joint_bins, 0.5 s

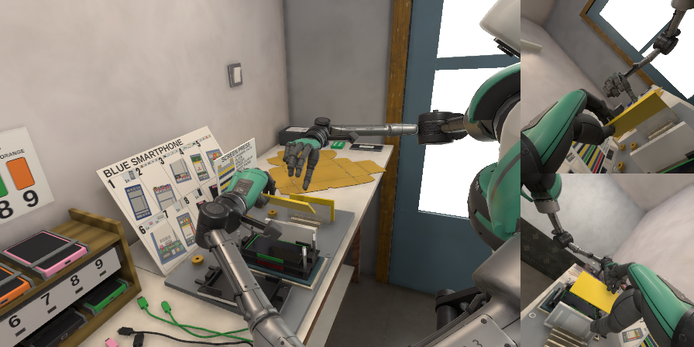R joints 56 56 -51 94 146 -62 -80, 477 -102 175, 1 70 -72, -1 72 70, 79, tips 15 0 125, 24 94 125, 6 94 125, -10 40 66, -22 40 59. L joints 51 37 -44 90 130 -52 -78, 520 0 170, 14 -75 -65, 2 66 -75, 0, tips 15 -39 124, 25 -54 125, 7 -54 126, -10 -42 56, -22 -42 51. Torso joints 258. Base. Camera 198 558 494, 47 -79 -38, -87 -48 -9

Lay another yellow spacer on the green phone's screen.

131 113 121 132 123 143 132 210 128 128 128 128 128 128 128 128 128 128 128 128 128 128 128 128 127 128 126 129 126 128 0 128 128 128 128 127 129 128 128 128 128 127 128 128 128 128 129 128 128 128
